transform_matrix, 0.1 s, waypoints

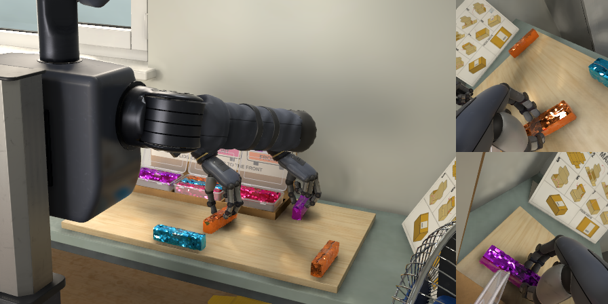R 643 -316 57, 0 0 -100, 7 -100 0, 23, tips 15 27 124, 24 65 126, 6 65 125, -10 40 64, -21 39 58. L 478 -154 57, 0 0 -100, 12 99 0, 25, tips 15 -24 124, 24 -64 125, 6 -64 125, -10 -40 66, -21 -39 59. Base. Camera -897 -731 701, 88 36 -31, 39 -92 4
right matrix: 0.998 0.067 0.002 0.643 0.067 -0.998 -0.001 -0.316 0.002 0.001 -1.000 0.057; gripper: 0.023; thumb: 0.015 0.027 0.124; index: 0.024 0.065 0.126; middle: 0.006 0.065 0.125; ring: -0.010 0.040 0.064; little: -0.021 0.039 0.058
left matrix: -0.993 0.122 -0.001 0.478 0.122 0.993 -0.004 -0.154 0.001 -0.004 -1.000 0.057; gripper: 0.025; thumb: 0.015 -0.024 0.124; index: 0.024 -0.064 0.125; middle: 0.006 -0.064 0.125; ring: -0.010 -0.040 0.066; little: -0.021 -0.039 0.059
base: 0.000 0.000 0.000

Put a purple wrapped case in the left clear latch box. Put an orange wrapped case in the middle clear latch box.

right matrix: 0.998 0.067 0.003 0.643 0.067 -0.998 -0.002 -0.316 0.003 0.002 -1.000 0.069; gripper: 0.008; thumb: 0.016 0.038 0.121; index: 0.023 0.059 0.124; middle: 0.006 0.059 0.123; ring: -0.010 0.040 0.061; little: -0.020 0.040 0.054
left matrix: -0.993 0.122 -0.001 0.478 0.122 0.993 -0.004 -0.154 0.001 -0.004 -1.000 0.071; gripper: 0.008; thumb: 0.016 -0.038 0.121; index: 0.023 -0.059 0.124; middle: 0.006 -0.058 0.123; ring: -0.010 -0.040 0.061; little: -0.020 -0.039 0.056
base: 0.000 0.000 0.001
